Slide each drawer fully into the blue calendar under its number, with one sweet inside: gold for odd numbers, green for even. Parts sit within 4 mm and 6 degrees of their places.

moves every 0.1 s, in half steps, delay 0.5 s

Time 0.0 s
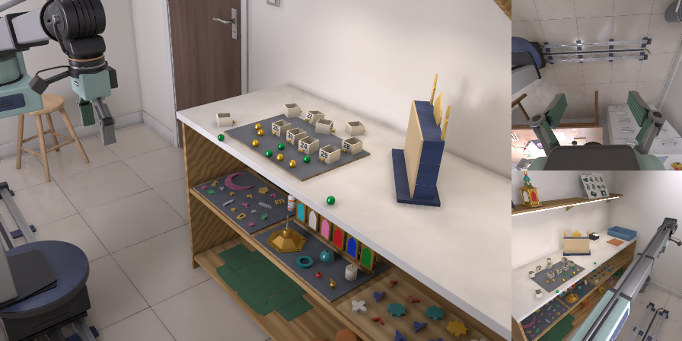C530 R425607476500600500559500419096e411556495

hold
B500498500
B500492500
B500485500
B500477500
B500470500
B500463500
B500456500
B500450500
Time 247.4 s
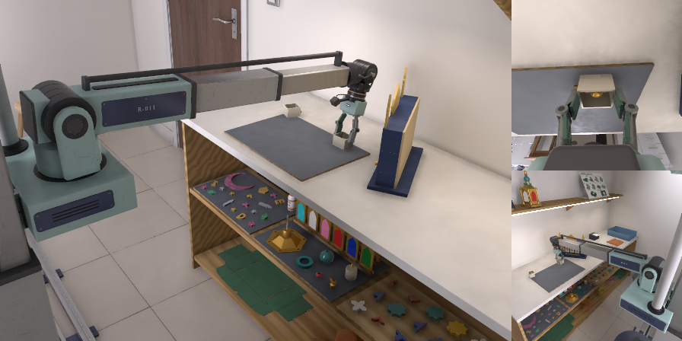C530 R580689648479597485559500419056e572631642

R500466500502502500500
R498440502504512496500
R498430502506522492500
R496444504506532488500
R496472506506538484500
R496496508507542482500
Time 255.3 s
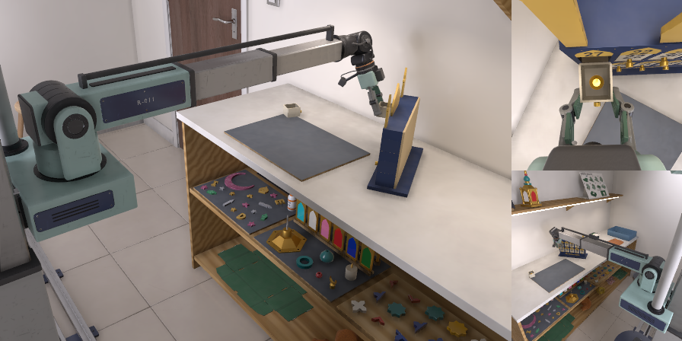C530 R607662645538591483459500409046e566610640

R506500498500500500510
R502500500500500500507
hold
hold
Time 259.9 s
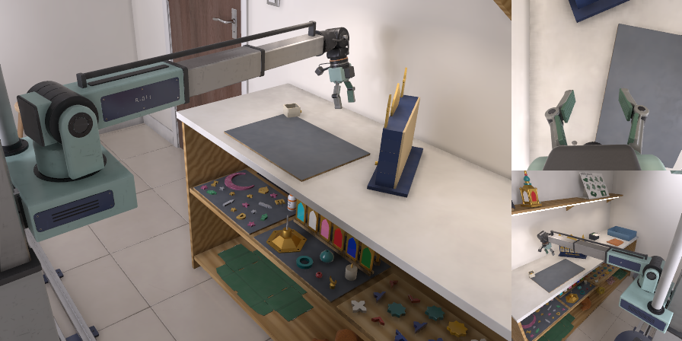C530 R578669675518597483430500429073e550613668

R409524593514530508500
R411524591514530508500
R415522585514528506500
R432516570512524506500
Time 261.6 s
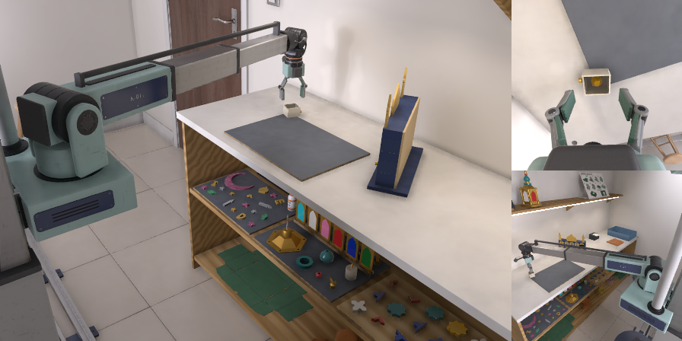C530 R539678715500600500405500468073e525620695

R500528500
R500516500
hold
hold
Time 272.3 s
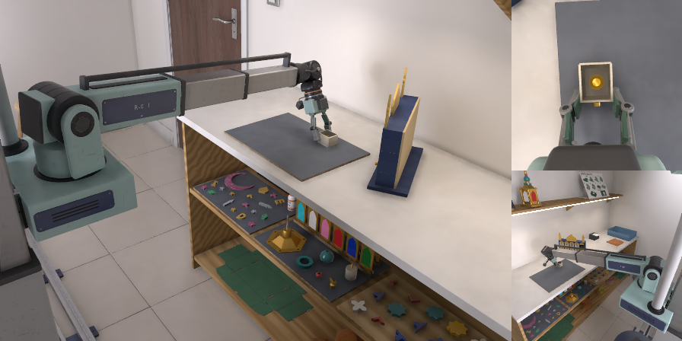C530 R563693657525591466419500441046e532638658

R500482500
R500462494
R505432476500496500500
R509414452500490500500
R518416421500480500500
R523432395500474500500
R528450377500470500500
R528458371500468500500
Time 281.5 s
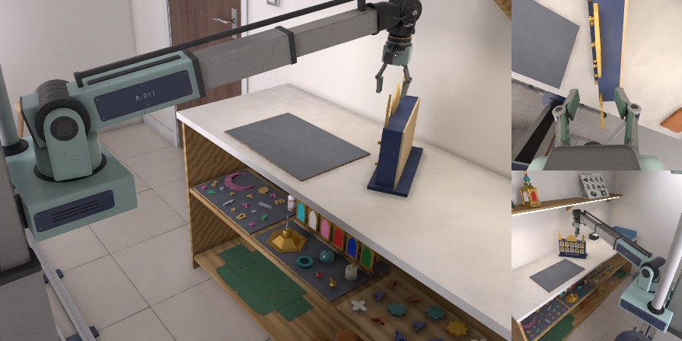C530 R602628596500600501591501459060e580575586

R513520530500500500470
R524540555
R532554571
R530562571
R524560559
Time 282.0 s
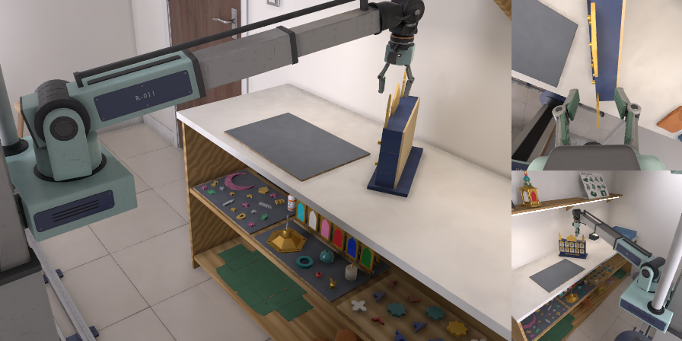C530 R603628596500600500591500459060e580575586

R517548539
R509536522
R504520510
hold
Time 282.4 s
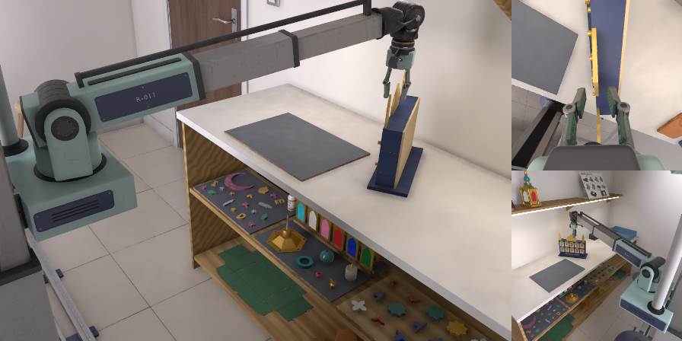C530 R607636607500600500591500459030e585582597

hold
R500500500500500500470
hold
hold
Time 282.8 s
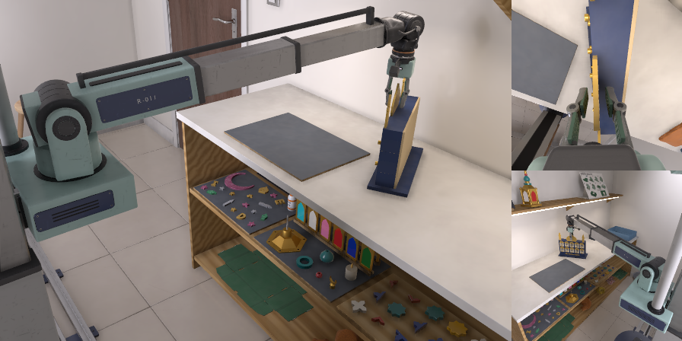C530 R610643612500600500591500459030e587588601

hold
hold
hold
hold
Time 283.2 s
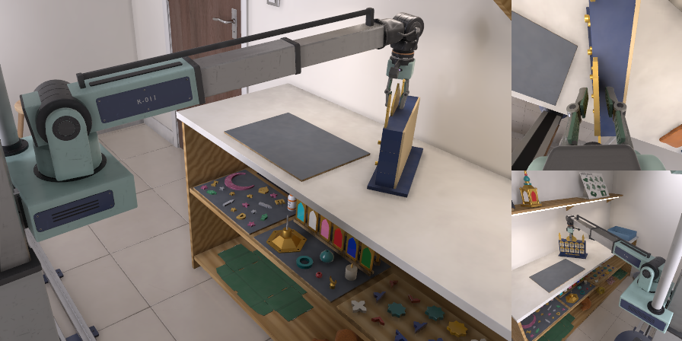C530 R610643612500600500591500459028e587589601

hold
R500490500
R500482500
R502474500500506500500
R502468502500512500500
R504468502500522498500
R508474502500532498500
R512482502498540496500
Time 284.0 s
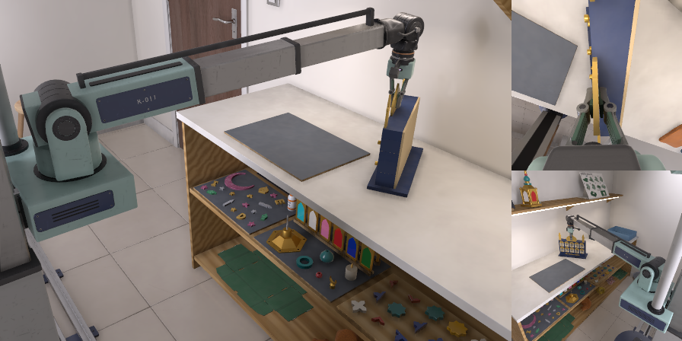C530 R610643612500600500591500459006e587589601

R510486504498544496500
R510476502498546496500
R512474502498546496500
R514476500498544496500
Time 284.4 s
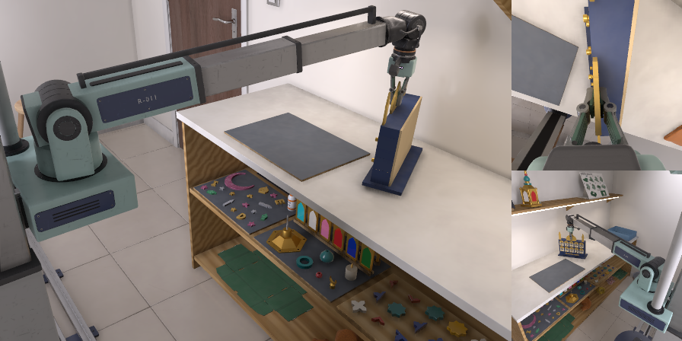C530 R610641613498600501587502451006e589586601

R516484500498544496500
R516488500498544498500
R516488498498546498500
R516486498498546498500
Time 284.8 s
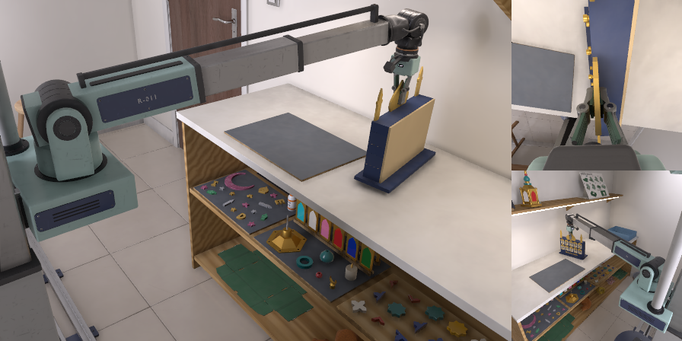C530 R613640613499600501571501429006e591585602

R516486496498546498500
R516486496498546498500
R516486494498546498500
R516486494496546498500
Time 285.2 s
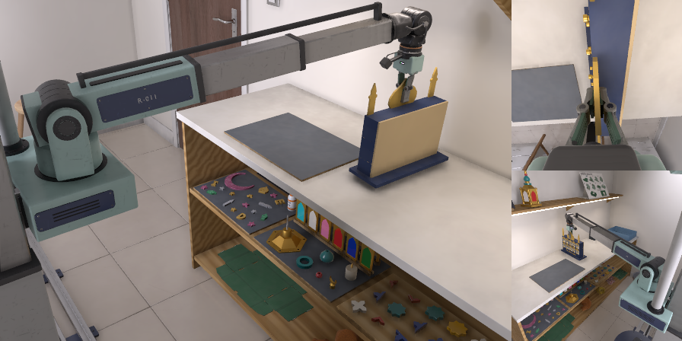C530 R615639614500600501552500414006e593585603

R516486492496546500500
R518486491496546500500
R518486491498546500500
R516484488498546498500
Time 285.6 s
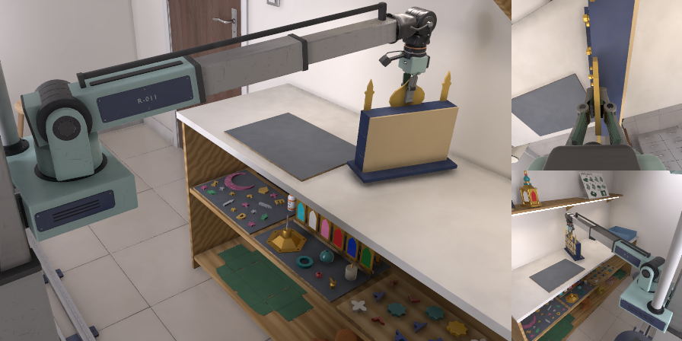C530 R619639613500600501525501403006e596585602

R516486488498546498500
R516486486498546500500
R516486486496544502500
R510486490496530502500
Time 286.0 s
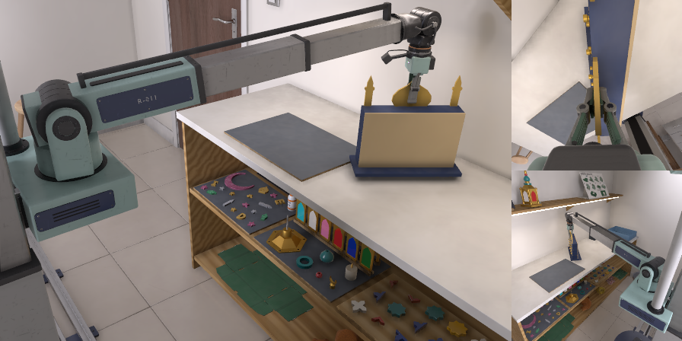C530 R622639613500600500497500400006e599585602

hold
hold
hold
hold
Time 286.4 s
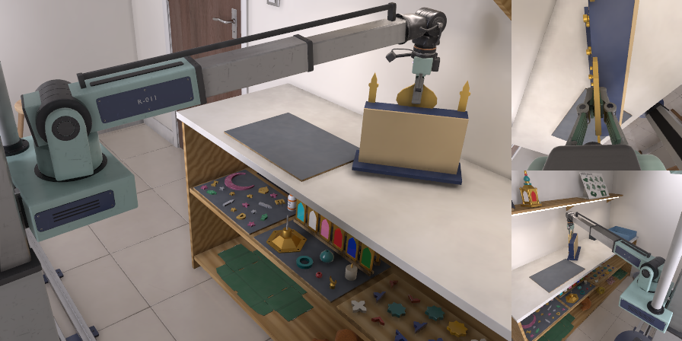C530 R625639611501600500468500405006e602585600

R498486500498502502500
hold
R500486496498510500500
R506486490498524500500
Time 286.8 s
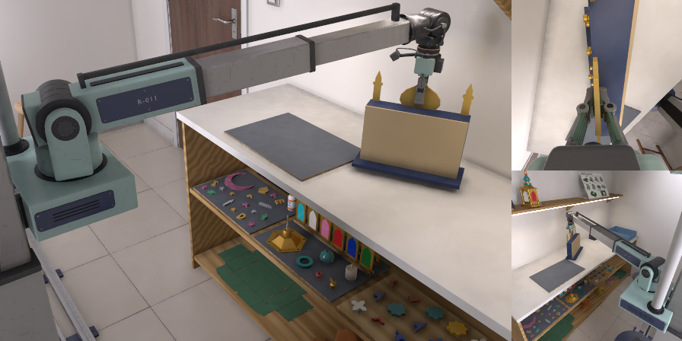C530 R627639610500600500456500410006e604585600

R510484486498538500500
R512484484498544502500
R515486482498546500500
R513486482498544500500
R513486480498546500500
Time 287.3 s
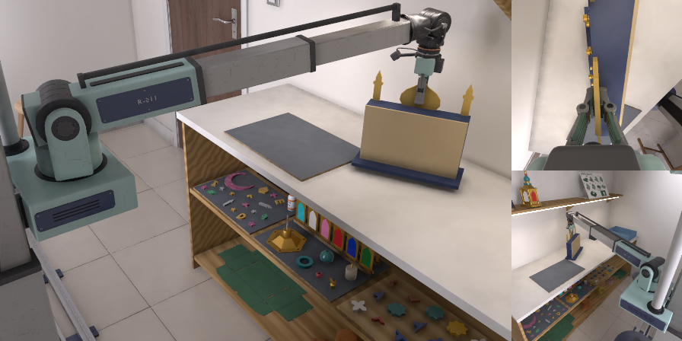C530 R627639610500600500453500412006e604585599

R513486480498546502500
R511486478498546502500
R511486478498546502500
R509486478498546502500
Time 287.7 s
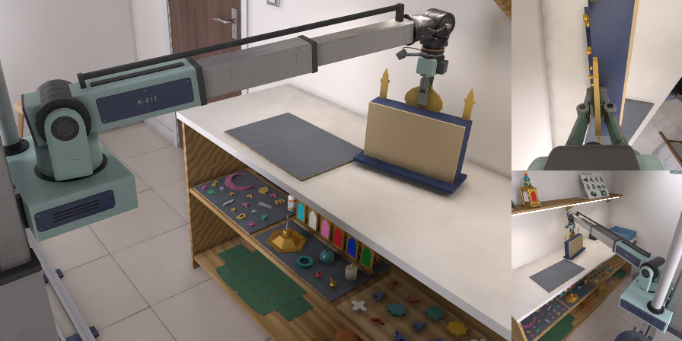C530 R630639607500600500431500428006e607585597

R507484478498546502500
R507484478498544502500
R505484478498546502500
R505486478500546502500
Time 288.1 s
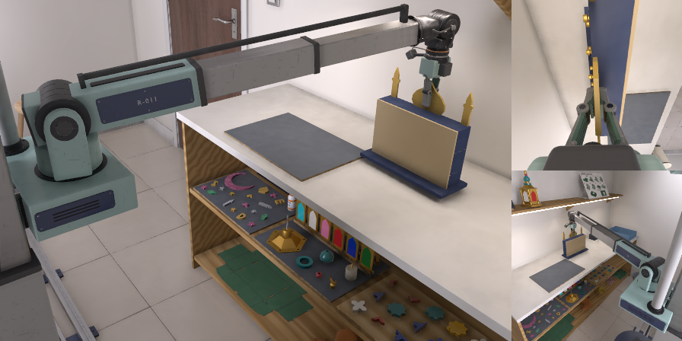C530 R633639604500600500413500450006e609585594

R505486478500546502500
R503486478500542502500
R501486480500538502500
R498490484500530502500
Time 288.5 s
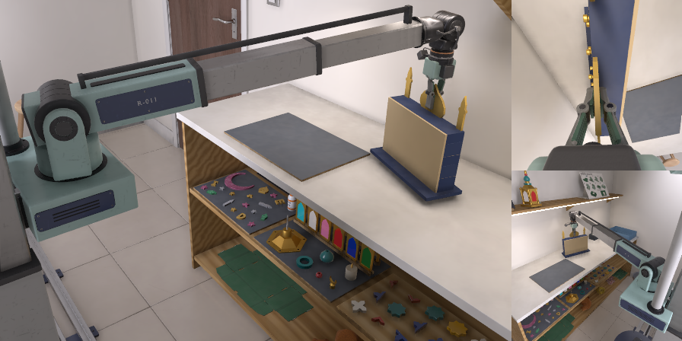C530 R634639601500600499404500473006e610585592

R498498488500522504500
R498506494500512504500
R498510496
R498506498502502502500
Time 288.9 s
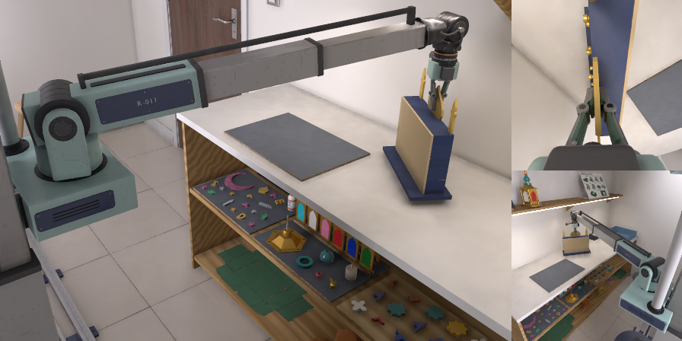C530 R635639597500600500400500501006e612585589

hold
R496504502500502500540
R496504502500502498540
R496504502500502500540
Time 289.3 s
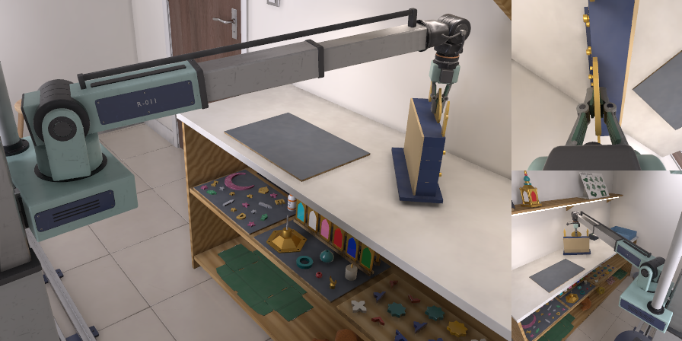C530 R636641595500600499401500517006e612586587

R498504500500502500540
R500506500500500500527
R500504498500500500500
hold
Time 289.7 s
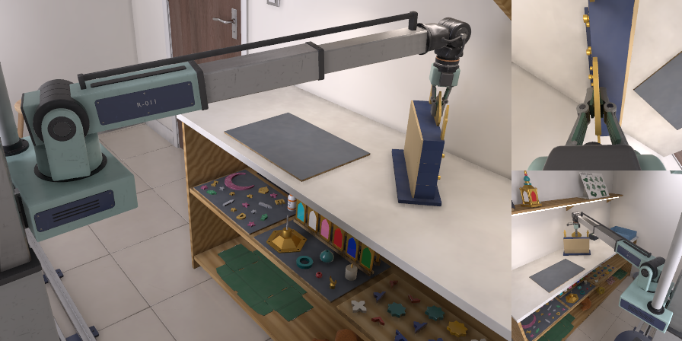C530 R636643595500600500402500517006e612588586

R500500500
hold
hold
R496498484
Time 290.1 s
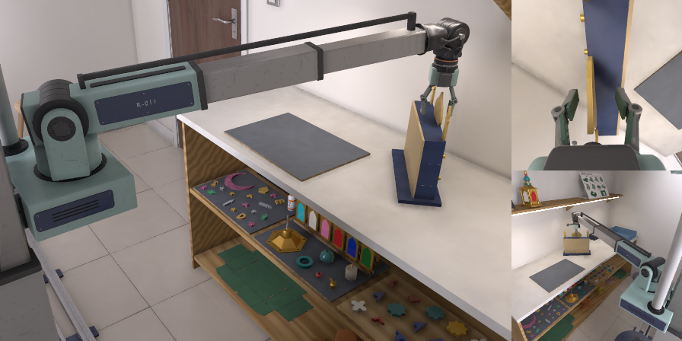C530 R636643595500600500402500518068e612588586

R493496462
R486494428
R481490397
R478490377
R476488367500500500528
R474488365
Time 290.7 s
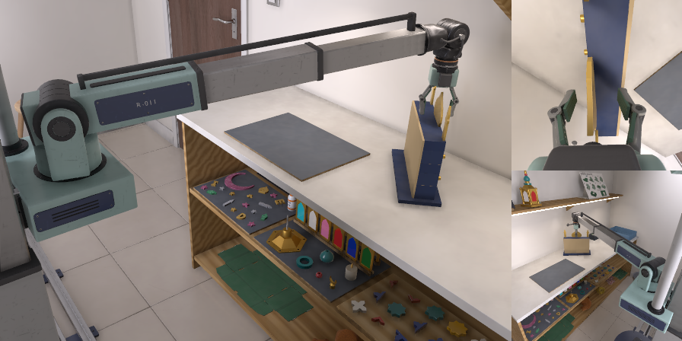C530 R635643594500600500402500518069e612589586

R470488367
R454490377
R433492398
R411498455
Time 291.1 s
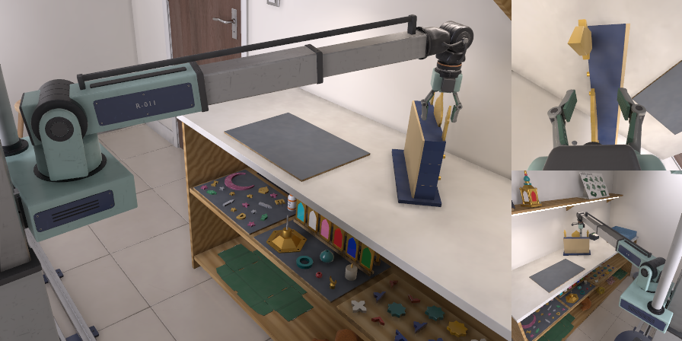C530 R632642576500600500402500518069e607587567

R399502515
R402506569
R413508597
R424508614
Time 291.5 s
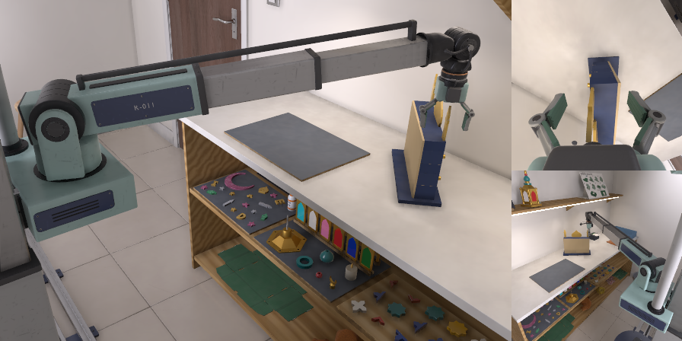C530 R627640556500600500402500518096e603586551

R432508620
R438508624
R446508626
R456508631
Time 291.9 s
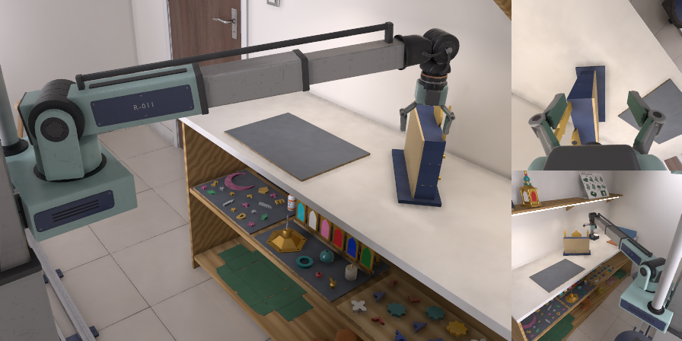C530 R611640555501600500402501518096e587586549

R470506633
R490506634
R508504626
R519504601
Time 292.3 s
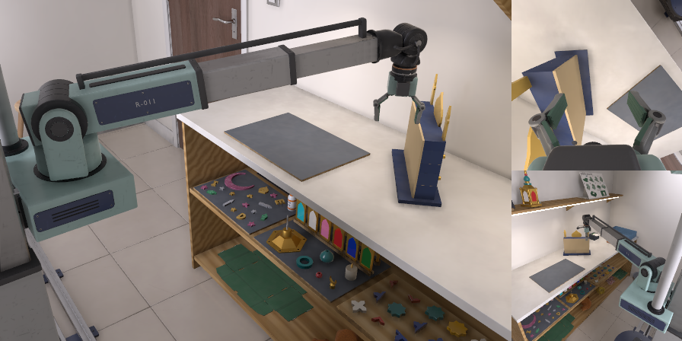C530 R598642577501600500402501518096e573588572

R522502571
R515500536
R508500516
hold
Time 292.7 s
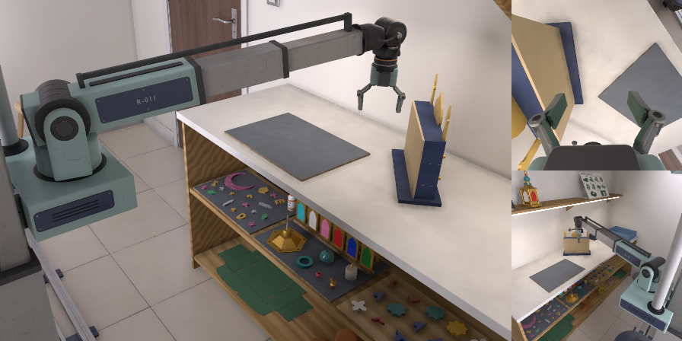C530 R593643597500600500402501518096e570589587

hold
hold
hold
hold
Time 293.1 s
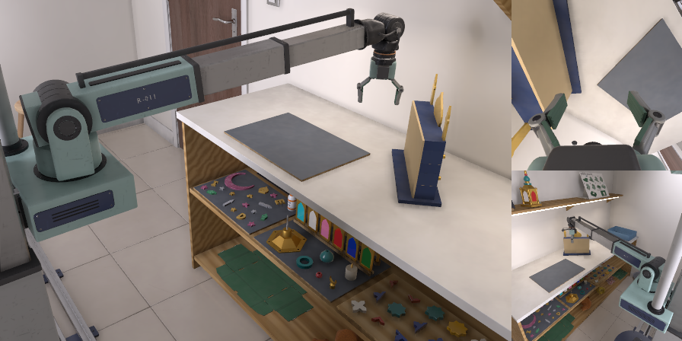C530 R596643611500600500402500518096e574589600

hold
hold
hold
hold
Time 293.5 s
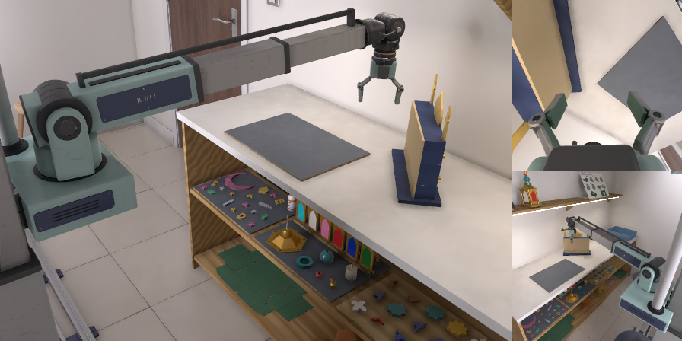C530 R596643612500600500402500518096e574589601

hold
hold
hold
hold
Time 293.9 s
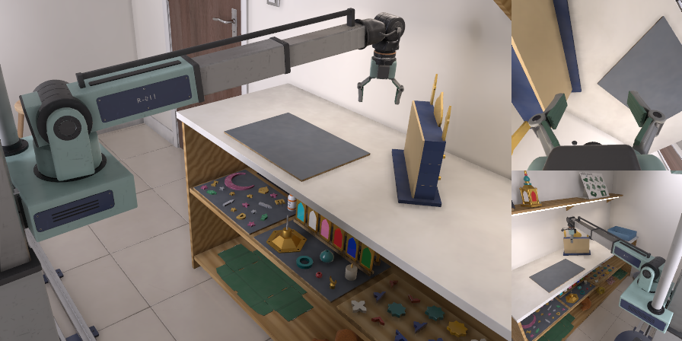C530 R596643612500600500402500518096e574589601

done
